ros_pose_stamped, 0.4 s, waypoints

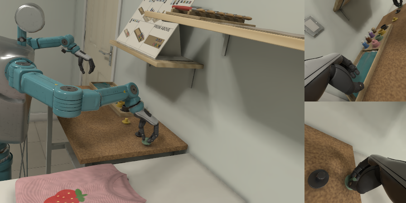R 581 -470 31, 0 0 -100, 82 -57 0, 8, tips 16 35 124, 21 60 124, 3 58 126. L 527 288 122, 15 -9 -98, -85 49 -18, 23, tips 15 -28 124, 21 -65 125, 4 -66 125. Base. Camera 13 -1403 563, 49 81 -32, 87 -47 15
right_pose: {position: {x: 0.5811, y: -0.4697, z: 0.0307}, orientation: {x: 0.887, y: 0.462, z: 0.000, w: 0.000}}
right_gripper: {position: 0.0083}
right_thumb: {thumb_x: 0.0163, thumb_y: 0.0354, thumb_z: 0.1239}
right_index: {index_x: 0.0208, index_y: 0.0596, index_z: 0.1240}
right_middle: {middle_x: 0.0034, middle_y: 0.0578, middle_z: 0.1257}
left_pose: {position: {x: 0.5266, y: 0.2880, z: 0.1218}, orientation: {x: -0.498, y: 0.863, z: -0.076, w: 0.044}}
left_gripper: {position: 0.0232}
left_thumb: {thumb_x: 0.0151, thumb_y: -0.0275, thumb_z: 0.1245}
left_index: {index_x: 0.0210, index_y: -0.0654, index_z: 0.1254}
left_middle: {middle_x: 0.0040, middle_y: -0.0659, middle_z: 0.1255}
base: {forward: 0.0000, left: 0.0000, turn_left: 0.000}

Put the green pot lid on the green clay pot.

right_pose: {position: {x: 0.5866, y: -0.4386, z: 0.0707}, orientation: {x: 0.887, y: 0.461, z: 0.001, w: 0.001}}
right_gripper: {position: 0.0000}
right_thumb: {thumb_x: 0.0146, thumb_y: 0.0426, thumb_z: 0.1217}
right_index: {index_x: 0.0204, index_y: 0.0573, index_z: 0.1236}
right_middle: {middle_x: 0.0044, middle_y: 0.0508, middle_z: 0.1228}
left_pose: {position: {x: 0.5266, y: 0.2884, z: 0.1226}, orientation: {x: -0.501, y: 0.861, z: -0.076, w: 0.045}}
left_gripper: {position: 0.0240}
left_thumb: {thumb_x: 0.0151, thumb_y: -0.0273, thumb_z: 0.1247}
left_index: {index_x: 0.0211, index_y: -0.0659, index_z: 0.1253}
left_middle: {middle_x: 0.0043, middle_y: -0.0665, middle_z: 0.1255}
base: {forward: -0.0001, left: 0.0000, turn_left: 0.000}
